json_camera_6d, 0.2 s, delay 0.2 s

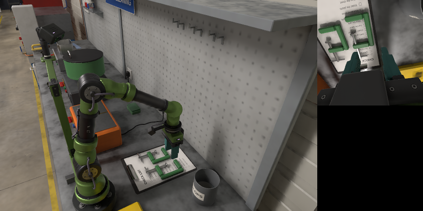R 54 198 922, -1 84 54, 43 49 -76, 46. Camera 826, 1 -84 -54
{"arm": {"position": [0.054, 0.198, 0.922], "rotation": [0.902, -0.226, 0.368, 0.431, 0.489, -0.758], "gripper": 0.046}}

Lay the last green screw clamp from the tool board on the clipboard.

{"done": true}
